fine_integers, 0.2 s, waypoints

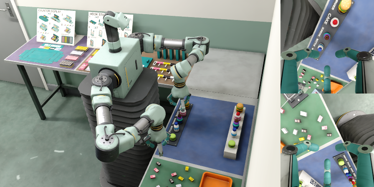R 332 -275 129, 0 0 -100, -50 87 0, 46, tips 0 -32 133, 27 15 133, -27 16 133. L 358 18 159, 0 0 -100, 50 86 0, 46, tips 0 31 133, 27 -15 132, -27 -16 133. Base. Camera 732 -1162 1262, -36 70 -62, 92 37 -11
33216,-27508,12934,-8114,30347,18,4623,0,-3152,13251,2691,1528,13288,-2661,1566,13286,35804,1824,15945,8202,30324,58,4600,0,3125,13281,2663,-1515,13231,-2691,-1561,13252,0,0,0

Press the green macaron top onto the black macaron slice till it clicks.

done
